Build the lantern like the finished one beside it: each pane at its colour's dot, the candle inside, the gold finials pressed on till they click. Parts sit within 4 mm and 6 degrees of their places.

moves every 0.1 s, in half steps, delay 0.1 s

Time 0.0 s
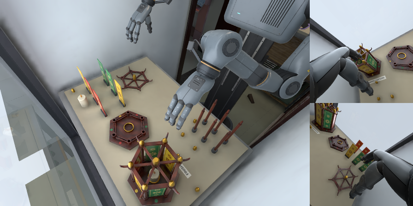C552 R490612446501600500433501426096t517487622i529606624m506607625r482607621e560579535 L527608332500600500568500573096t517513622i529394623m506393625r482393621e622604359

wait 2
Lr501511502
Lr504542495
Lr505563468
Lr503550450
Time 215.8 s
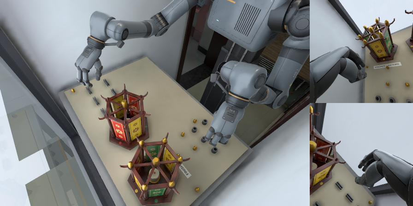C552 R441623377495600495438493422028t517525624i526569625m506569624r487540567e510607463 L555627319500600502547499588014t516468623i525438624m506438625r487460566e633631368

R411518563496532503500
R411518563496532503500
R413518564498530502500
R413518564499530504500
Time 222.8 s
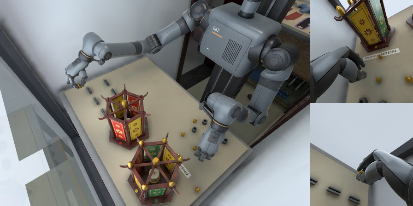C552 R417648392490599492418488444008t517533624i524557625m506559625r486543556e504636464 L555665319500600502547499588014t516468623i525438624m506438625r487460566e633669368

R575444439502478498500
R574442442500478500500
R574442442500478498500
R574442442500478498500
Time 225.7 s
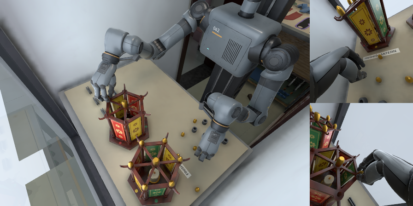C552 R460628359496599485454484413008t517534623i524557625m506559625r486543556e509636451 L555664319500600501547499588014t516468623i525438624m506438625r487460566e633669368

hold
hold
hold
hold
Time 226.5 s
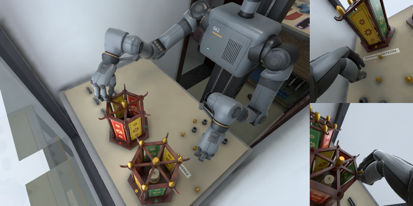C552 R460628359496599485453485413008t517534623i524557625m506559625r486543556e509636451 L555665319500600501547499588014t516468623i525438624m506438625r487460566e633669368

R500512502t507545472i498476488m500476485
R500512502t507543473i498479489r500500499
R500514502t507541475i499483492m500472483
R498520500t506534479i499489493m500468480r500501499
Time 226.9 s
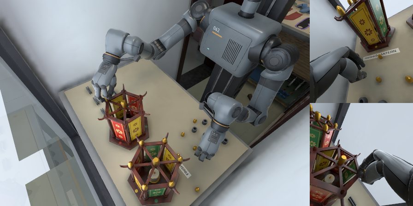C552 R460629359495599485454484413000t517542621i523545620m506564626r487542558e509636451 L555664319500600501547499588014t516468623i525438624m506438625r487460566e633669368

R498526500
R498534500
R498540498
R496540499t509537476m500470484
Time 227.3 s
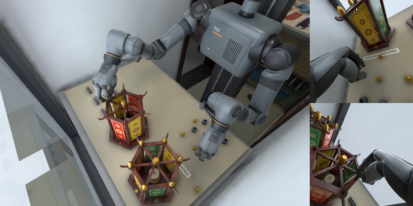C552 R460630359494598483454483413000t514542621i523545619m506565626r486543557e509638452 L555664319500600501547499588014t516468623i525438624m506438625r487460566e633669368

hold
hold
hold
R494520499t510532481i499490495m500468484
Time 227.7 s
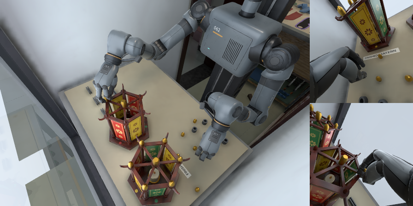C552 R461630359494598483454482413000t513544619i523545620m506567627r486543557e510638452 L555664319500600501547499588014t516468623i525438624m506438625r487460566e633669368

R494504499t507523489i499493497m500477490
R494502499t502508497i500498499m500492498
Rt500501499i500500499m500501500
Rt500501499i500501500
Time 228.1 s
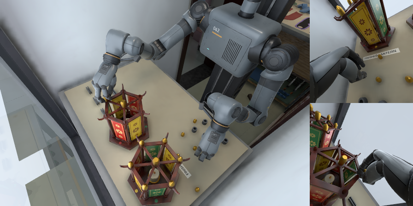C552 R460630359495599485454484413000t513542620i523545620m506567627r486543557e509637451 L555665319500600502547499588014t516468623i525438624m506438625r487460566e633669368

Rt501500499i500502500m500502500
R498504498t501499499i500503500m500502499
Rt502495501i501508502m500503499r500499501
Rt504491503i501512504m500500498r500499505
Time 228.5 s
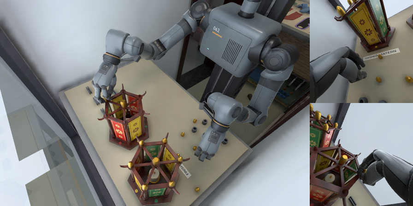C552 R460630359496599485454485413002t512541619i524547619m506570627r486543557e509637451 L555664319500600501547499588014t516468623i525438624m506438625r487460566e633669368

R500500500t505488504i501512504m500497498r500499505
R498490500t505486504i501512503m500495499r500499505
R498478500t503491503i500505502m500495499r500498506
R496472499t500498501i500500501m500494500
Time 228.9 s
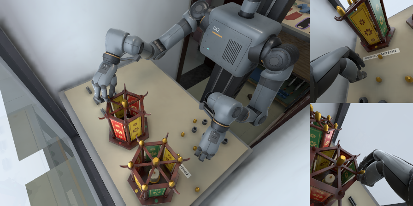C552 R460629359496599485454485413017t517531623i525561624m506568625r487542562e509636451 L555664319500600501547499588014t516468623i525438624m506438625r487460566e633669368

R496474499t499503500i500501500m500499500
R498484500t500512497i500496498m500496498r500500499
R500494500t500503500i500499500m500497500r500500501
Rt500504499i500498500m500497499r500501500
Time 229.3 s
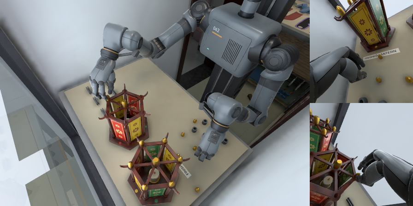C552 R459624359496599485454485413015t517531623i525562624m506564624r487540566e507633450 L555664319500600501547499588014t516468623i525438624m506438625r487460566e633669368

Rt500508498i500495499m500495499r500501498
Rt499502500i500497500m500497500r500500501
Rt499500501i500497500m500497501r500499501
Rt500499502i500498501m500497501
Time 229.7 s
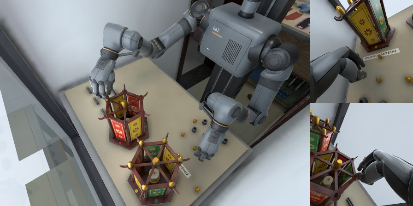C552 R459624359496599485453485413003t517538622i524558624m506558623r487541565e507633450 L555665319500600501547499588014t516468623i525438624m506438625r487460566e633669368

Rt500501501i500497500m500496500
Rt500504500i500496500m500495500
Rt500505500i500495500m500495500
Rm500497500
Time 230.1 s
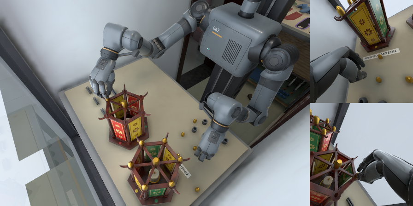C552 R459624359496599485453485413000t517538624i524555624m506554624r487540567e507633450 L555665319500600501547499588014t516468623i525438624m506438625r487460566e633669368

R500504500t501506498i500498499m500498498r500500499
R498512500r500500498
R498520500r500500497
R496526501t500504498i500498499m500497499
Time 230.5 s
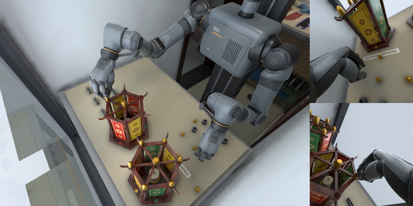C552 R459624359495599485453484413000t517542623i524552624m506552624r487540566e508633450 L555664319500600501547499588014t516468623i525438624m506438625r487460566e633669368

R496532499t500504499i500496499m500498500r500501498
R494540499i500497499m500498500
R493546497m500498500
R493548497
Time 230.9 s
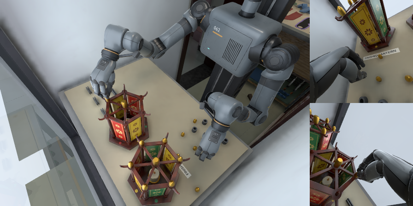C552 R459625359494598483454483413000t518542622i524554625m506551623r487541563e508634450 L555664319500600501547499588014t516468623i525438624m506438625r487460566e633669368

hold
hold
R496526499
R500508498
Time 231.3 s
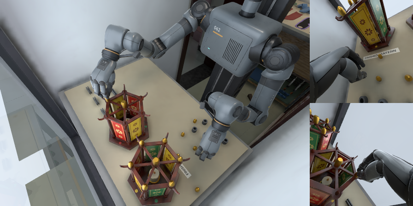C552 R459625359493598482454481413000t518543623i524554625m506551623r487541563e508635451 L556664319500600501547499588014t516468623i525438624m506438625r487460566e633669368

R498504498
R500504498
hold
hold
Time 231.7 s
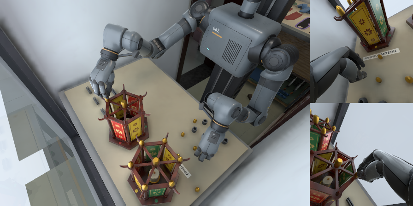C552 R459625359495599485453484413000t518543623i524554624m506551623r487541563e508634450 L555665319500600502547499588014t516468623i525438624m506438625r487460566e633669368

hold
hold
R500500500 L500496500
R500490500e500486500 L500484500e500484500
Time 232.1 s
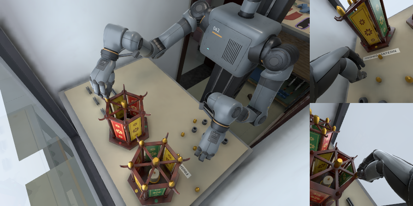C552 R459625359496599485454485413000t518543623i524554624m506551624r487541563e508634450 L555664319500600501547499588014t516468623i525438624m506438625r487460566e633669368

R500476500e502472502 L500472500e502470502
R500464500e500462500 L500464500e502460502
R502454502t500505498i500497499m500498499r500500499e500456498 L500456502e498458498
R500444500t501506498m500497499e497452496 L500446500e493456495
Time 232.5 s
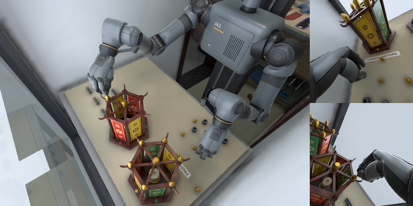C552 R459619359496599485453485413000t517543623i524553624m506551624r487541563e508628450 L555658319500600502547499588014t516468623i525438624m506438625r487460566e633663368

R500452500t501507498i500496499r500500498e498454498 L500452500e495458497
R500460500t501508497i500495498m500497498e500460500 L500460500e500460500
R500462500t501509497i499494498m500496498e500460500 L500462500e500460500
R500458500t501504499i500496499m500498500r500500497e500458500 L500458500e500460500
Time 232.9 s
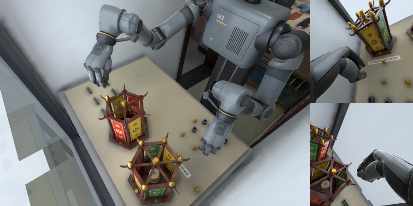C552 R459608359496599485453485413000t517543623i524553624m506550623r487541561e507619450 L555647319500600502547499588014t516468623i525438624m506438625r487460566e632654367

R500462500t501501500i500498500m500500501r500501498e500460500 L500460500e500460502
R500460502t500501499r500501499e500460500 L500460500e500460502
R500460502t500502499r500500501e500460500 L500460500e500460500
R500460500m500499499r500500502e500460500 L500460500e502460500
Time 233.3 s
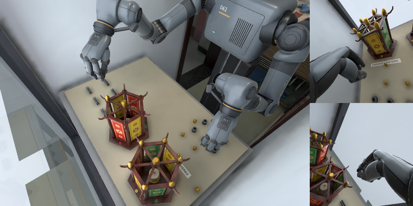C552 R459599359496599485453485413000t517541623i524553625m506550624r487542559e507610450 L555638319500600501547499588014t516468623i525438624m506438625r487460566e632645367

R500460500t501503499i500497499e500460500 L500460500e502460500
R500460500r500500501e500460500 L500460500e500460500
R500460500e500460500 L500460500e500460500
R500460500e500460500 L500460500e500460500
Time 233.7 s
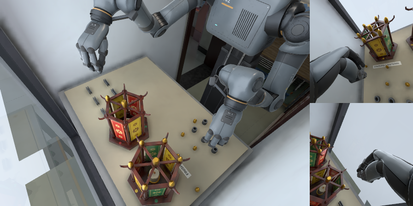C552 R459590359496599485453485413000t517541623i524552625m506550624r487542561e507601450 L555629319500600501547499588014t516468623i525438624m506438625r487460566e632636367

R500462500i500498499e500462500 L500462500e502460502
R500462500e500460500 L500462500e502460502
R500460500t500503499e500460500 L500460502e500460500
R500460502e500460500 L500460502e500460500
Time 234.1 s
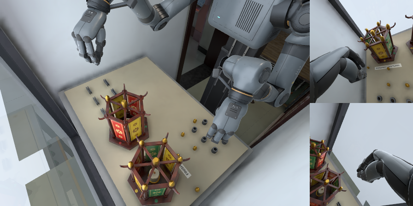C552 R459582359496599485453485413000t517541623i524553625m506550624r487541561e507592450 L555621319500600501547499588014t516468623i525438624m506438625r487460566e632627367

R500468502e502464502 L500468500e505460503
R500480500e503474504 L500480500e507468505
hold
hold
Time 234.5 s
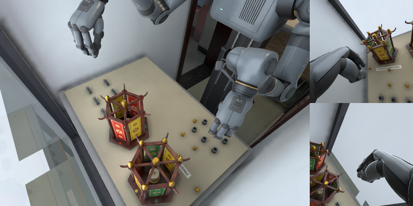C552 R459576359496599485453485413000t517541623i524553625m506550624r487541561e508584450 L555615319500600501547499588014t516468623i525438624m506438625r487460566e633619368

hold
hold
hold
L501514492500498500500t500502500i500497500m500497499
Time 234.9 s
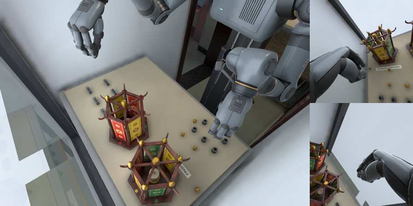C552 R459576359496599485453485413000t517541623i524553625m506550624r487541561e508584450 L555615319500600502547499588014t516468623i525438624m506438625r487460566e633619368

L499534480498494500500t500507500i501493500m500493499
L496558464498492500500m500493500
L493574455498490502500
L492584449498488502500
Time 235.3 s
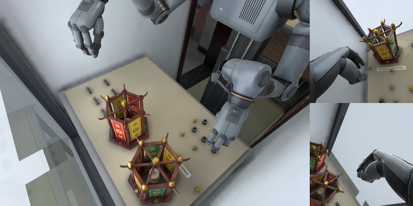C552 R459576359496599485453485413000t517541623i524553625m506550624r487541561e508584450 L554624313500600501543499590026t516474623i525432624m506432624r487460566e635619369

L492588449498486500500
L492588449496486501500
L492586449496488503500
L492586449496488503500
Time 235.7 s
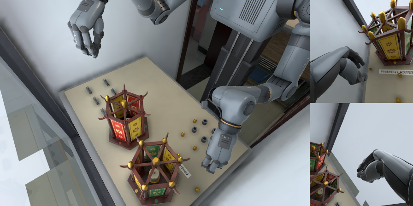C552 R459576359496599485453485413000t517541623i524553625m506550624r487541561e508584450 L552641303500600500535500594028t516475623i526431624m506431624r487460566e636620370

L492586449496486503500
L492584451496486501500e481494483
L492578453496488501500
L494560462496492501500
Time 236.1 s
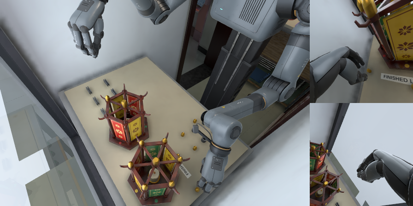C552 R459576359496599485453485413000t517541623i524553625m506550624r487541561e508584450 L551662291500600498525502597028t516475623i526431624m506431624r487460566e632619368

L496540476498494502500
L496520488
R502498502 L500508498
hold
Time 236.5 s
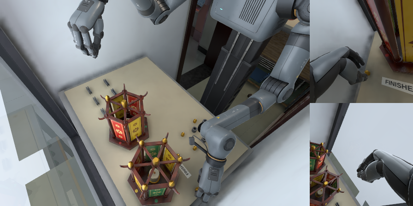C552 R459576359496599485453485413000t517541623i524553625m506550624r487541561e508584450 L550670286499600497521503598028t516475623i526431624m506431624r487460566e628618366

hold
hold
L500516500t500497500i500501500m500503500
L500532500t501498500i500499500m500501500
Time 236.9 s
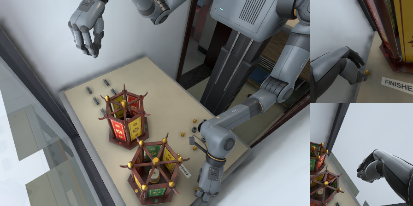C552 R459576359496599485453485413000t517541623i524553625m506550624r487541561e508584450 L550670286499600496521504598027t516475623i526431624m506431625r487460566e628618366

L500536500t501494499i500502500m500502499r500500499
L500530500t500499500i500503500m500502500r500500501
L500518500t500497500i500501500m500502500r500500499
Lt500501501i500500501r500500501
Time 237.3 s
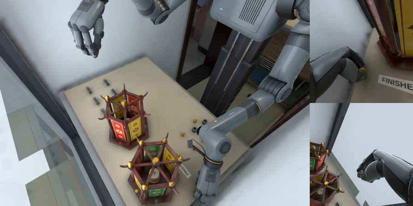C552 R459576359496599485453485413000t517541623i524553625m506550624r487541561e508584450 L550678286499600497521503598021t517471623i525433624m506434624r487460567e627618366

Lt500499500i500501500
Lt500494498i500504499m500503499r500500498
Lt500496500i500505500m500504500r500500499
Lr500500501
Lt500499501i500503501m500503501r500500501
